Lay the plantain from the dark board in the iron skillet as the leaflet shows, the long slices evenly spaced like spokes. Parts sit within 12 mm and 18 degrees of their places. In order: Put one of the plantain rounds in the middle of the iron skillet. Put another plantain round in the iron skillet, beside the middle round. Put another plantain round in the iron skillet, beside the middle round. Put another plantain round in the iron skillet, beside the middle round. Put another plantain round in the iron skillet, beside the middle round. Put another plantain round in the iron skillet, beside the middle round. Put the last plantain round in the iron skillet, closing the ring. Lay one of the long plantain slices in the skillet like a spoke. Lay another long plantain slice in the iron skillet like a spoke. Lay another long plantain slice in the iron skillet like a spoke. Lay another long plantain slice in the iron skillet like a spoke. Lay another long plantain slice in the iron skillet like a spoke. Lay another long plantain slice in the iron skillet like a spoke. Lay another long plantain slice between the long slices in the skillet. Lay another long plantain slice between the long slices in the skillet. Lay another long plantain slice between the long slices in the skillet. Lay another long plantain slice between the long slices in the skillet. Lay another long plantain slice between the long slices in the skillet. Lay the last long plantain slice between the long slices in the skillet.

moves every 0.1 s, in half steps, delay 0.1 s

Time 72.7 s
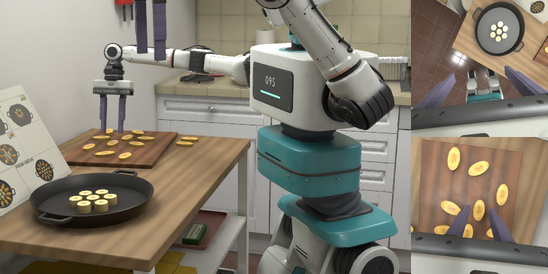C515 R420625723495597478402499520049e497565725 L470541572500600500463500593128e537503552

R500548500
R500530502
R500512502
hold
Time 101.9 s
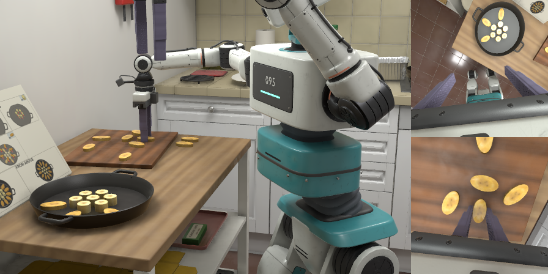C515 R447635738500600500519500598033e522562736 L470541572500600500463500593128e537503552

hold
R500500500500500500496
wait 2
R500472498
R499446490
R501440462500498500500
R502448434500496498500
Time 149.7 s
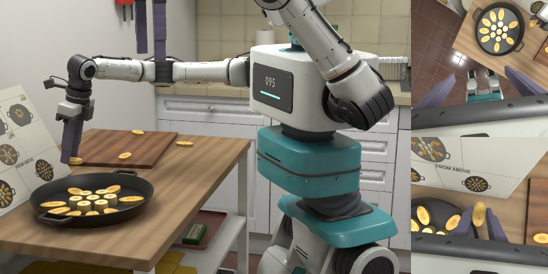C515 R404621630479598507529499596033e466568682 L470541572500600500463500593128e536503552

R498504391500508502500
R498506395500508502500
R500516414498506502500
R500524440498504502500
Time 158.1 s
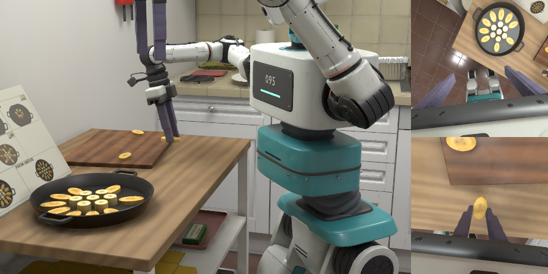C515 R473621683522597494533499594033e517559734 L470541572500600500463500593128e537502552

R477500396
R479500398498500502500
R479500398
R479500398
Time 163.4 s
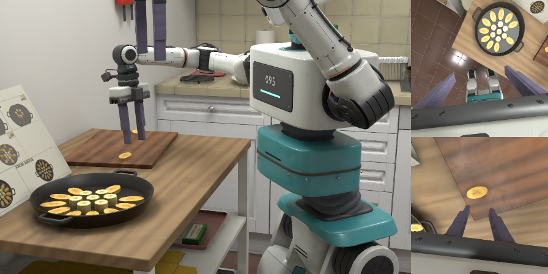C515 R444621689507600494564500577049e505563729 L470541572500600500463500593128e537502552

R492500608504510502500
R490500608504510502500
R490500610506510505500e527496513
R492500610506510505500e521500510
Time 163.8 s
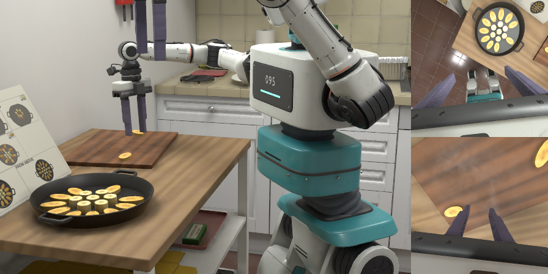C515 R442621710505600495569500573049e511561732 L470541572500600500463500593128e537502552

R492498610504510502500e514502505
R490498608504510502500
R490500608506510503500
R490502608506510505500
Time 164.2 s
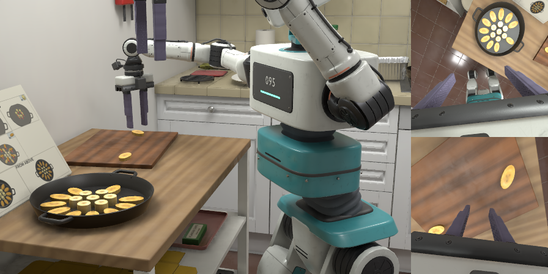C515 R441621734502600497574500567049e514561733 L470541572500600500463500593128e537503552

R490506606506510503500
R492516586504506502500
R495524560504504502500
R495516532
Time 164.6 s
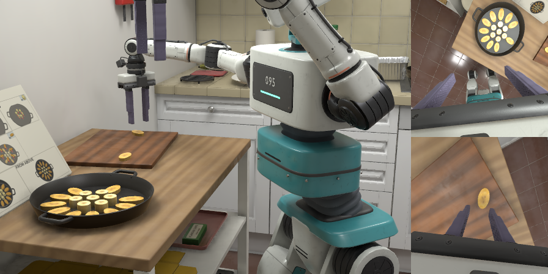C515 R439624756500600499578500562049e510562732 L470541572500600500463500593128e537503552

hold
R498500500
hold
R500506500
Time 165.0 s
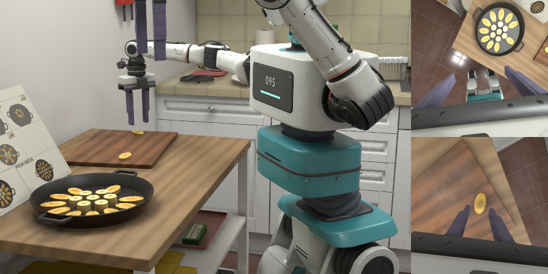C515 R439625757500600500578500562049e509562731 L470541572500600500463500593128e537503552

R500530500500502500500
R500554498
R500548500500502500500
R500528500
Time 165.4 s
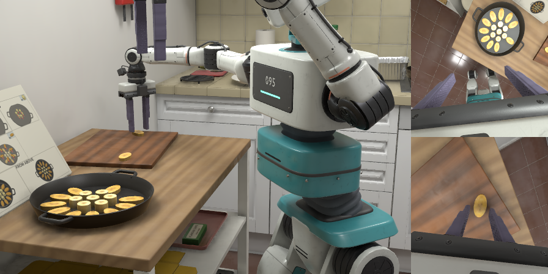C515 R439633757500600500579500561049e509563731 L470541572500600500463500593128e537503552

R502512500
hold
R500500500
R498500500500500500481
hold
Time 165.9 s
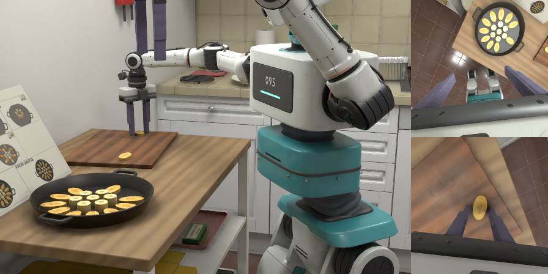C515 R439635757500600501579500561049e509563731 L470541572500600500463500593128e537503552

hold
hold
hold
hold
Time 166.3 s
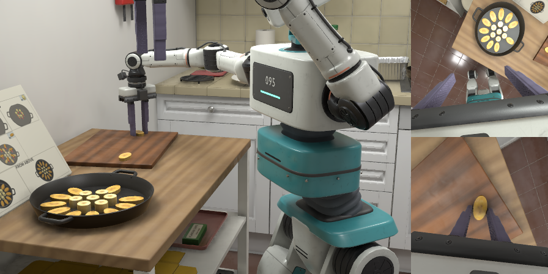C515 R439635757500600501579500561033e509563731 L470541572500600500463500593128e537503552

hold
R502500500500500500496
hold
R500500500
hold
R500494500
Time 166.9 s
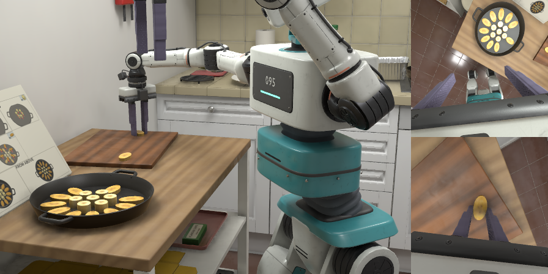C515 R439635757500600501579500561033e509563731 L470541572500600500463500593128e537503552

R500472498
R499448490500498500500
R502440460500488500500
R505448426500478500500
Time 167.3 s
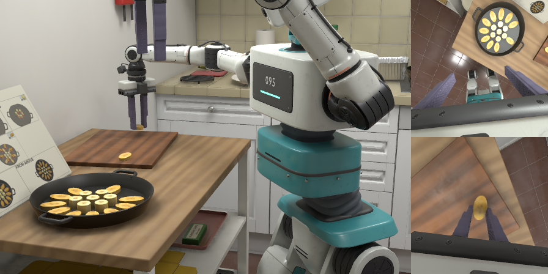C515 R439626754500600501577500564033e511562732 L470541572500600500463500593128e537503552

R507468404500472500500
R508486396498468498500
R508496392498466498500
R508500390498466498500
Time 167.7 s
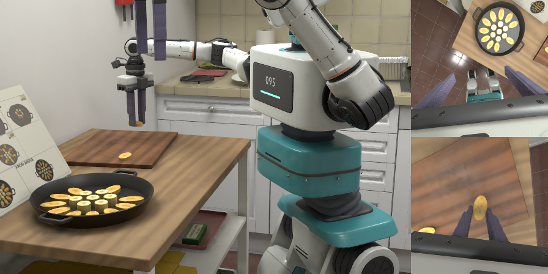C515 R440621732500600501560499580033e515560734 L470541572500600500463500593128e537503552

R510502390498466500500
R508502390496464500500
R508502390496466498500
R508502390498466498500
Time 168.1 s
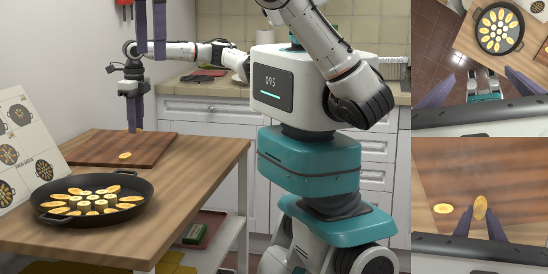C515 R442621708500600501537500593033e513561733 L470541572500600500463500593128e537503552

R508500390500466500500
R508500390498466500500
R506500392498466498500
R506502394498466498500e445512469 Le500498500
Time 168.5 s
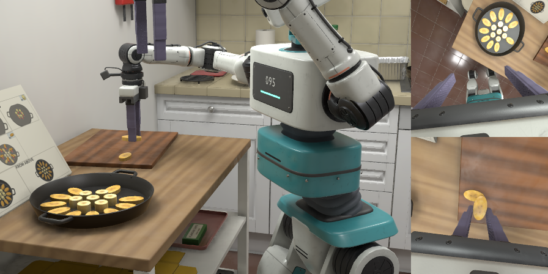C515 R444621687500600501514499599033e506563730 L470541572500600500463500593128e537503552

R508500392498466500500
R508498392498466502500
R508502392500464500500
R506502392500464500500
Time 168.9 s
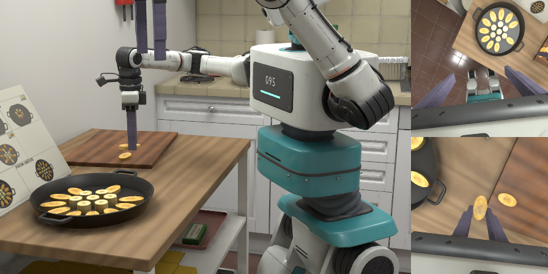C515 R445621663500600500488500599033e493566722 L470541572500600500463500593128e537503552

R508500392498466500500
R508500392498466500500e442506434
R508500392500466500500
R506500392500466500500
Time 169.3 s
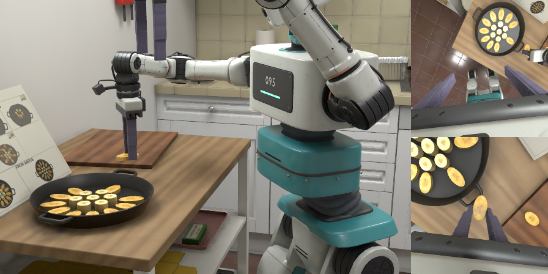C515 R447621636500600501459500591033e476569703 L470541572500600500463500593128e537503552

R506504394498468500500
R507508398498470500500
R508520418498476500500
R505530446498484502500
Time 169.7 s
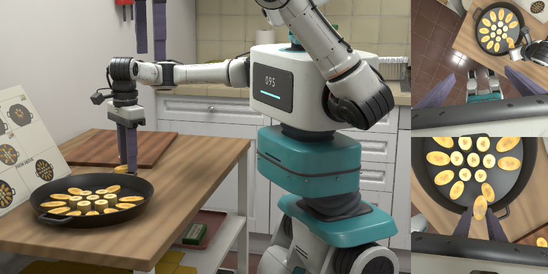C515 R449624614501600501440500580033e467571685 L470541572500600500463500593128e537503552

R502522474
R499508492
R500500500500500500500
hold
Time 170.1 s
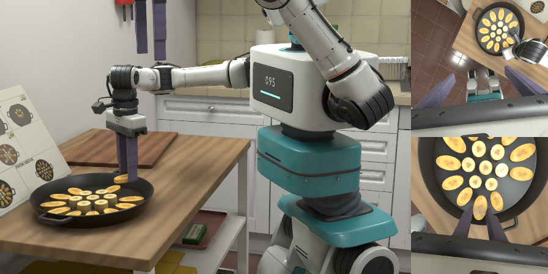C515 R449626611500600500437500578033e466573683 L470541572500600500463500593128e537503552

R500504500
R500532500
R500558502
R500554502
R500532500500500500510
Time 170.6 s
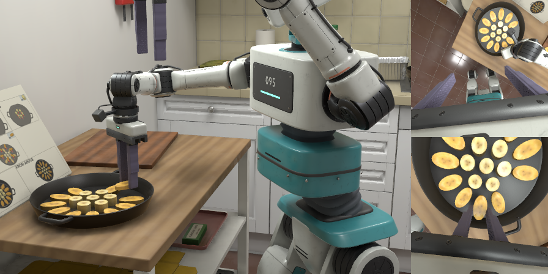C515 R449633611500600500437500578033e467576683 L470541572500600500463500593128e537503552

R500514500500498500506
hold
R500500500500500500500
hold
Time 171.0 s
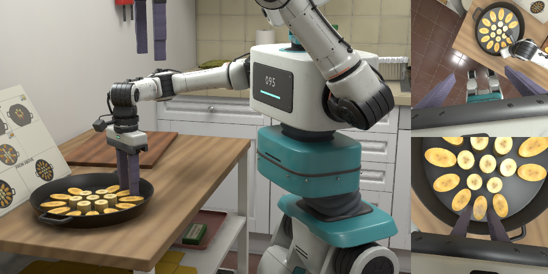C515 R449638611500600500437500577039e467578683 L470541572500600500463500593128e537503552

hold
R500472502e498482502
R497446506500498500510e496470502
R495434528500492500500e502468520
R493438554500484500500
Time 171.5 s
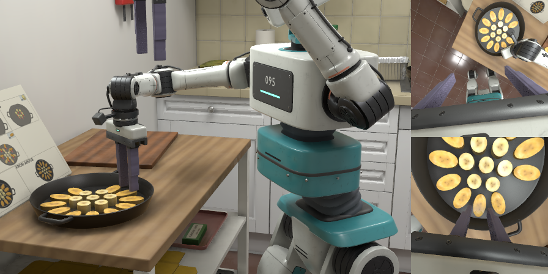C515 R449632612500600500436500577039e467574684 L470541572500600500463500593128e537502552

R487454577500480500500
R484476591500478498500
R485490595500476498500
R485498597500476500500
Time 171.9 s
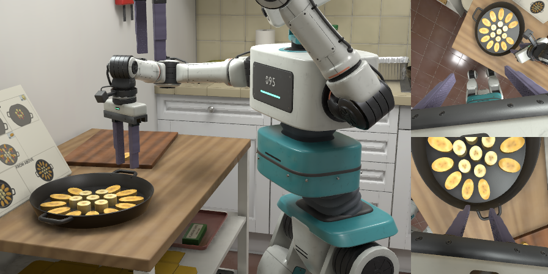C515 R446621630500600500424500565049e474569700 L470541572500600500463500593128e537503552

R485500599502478500500
R483500599502478500500
R483500597500476500500
R483500597500476500500
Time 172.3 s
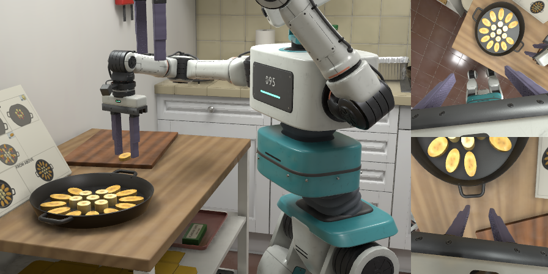C515 R443621649500600500415500553049e482568711 L470541572500600500463500593128e537503552

R483500597502478500500
R485500597502478500500
R485502597500476500500
R485504593500478500500
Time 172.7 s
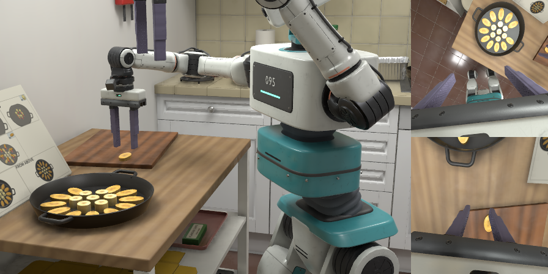C515 R439621670500600500407500537049e493566722 L470541572500600500463500593128e537503552

R487514575502482500500
R491522551502488502500
R496516526
hold
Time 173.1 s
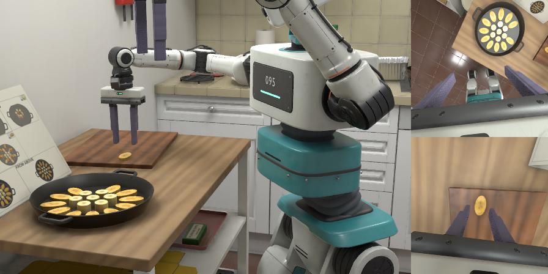C515 R437625688500600500403500524049e500565727 L470541572500600500463500593128e537503552

R498500500
hold
R500500500
hold
